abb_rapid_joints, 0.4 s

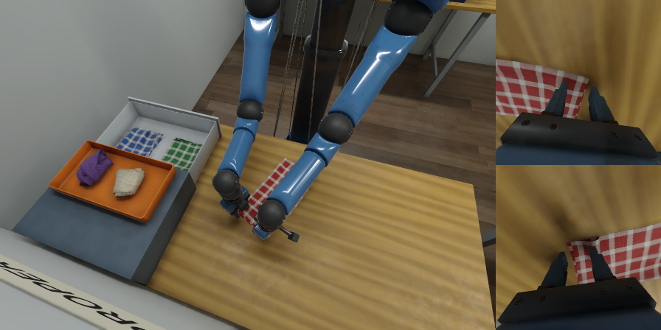R joints -7 32 70 7 -105 -59, 604 -119 30, -7 12 -99, -92 37 11, 44. L joints -19 51 34 6 -89 -93, 649 -8 31, -8 -9 -99, 93 -37 -4, 42. Torso joints 647. Base. Camera 909 60 885, -49 -22 -84, -35 94 -4
T_ROB_R: MoveAbsJ [-7.4,32.1,69.7,7.4,-104.6,-59.0], vmax, fine, tool0;
T_ROB_R: g_MoveTo 43.8;
T_ROB_L: MoveAbsJ [-19.2,51.4,34.4,6.3,-88.5,-93.0], vmax, fine, tool0;
T_ROB_L: g_MoveTo 41.7;
Set_torso [646.9];
Set_base [0.0,0.0,0.0];

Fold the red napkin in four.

T_ROB_R: MoveAbsJ [-7.5,32.0,69.5,7.4,-104.3,-59.0], vmax, fine, tool0;
T_ROB_L: MoveAbsJ [-19.2,51.5,33.8,6.3,-88.0,-93.1], vmax, fine, tool0;
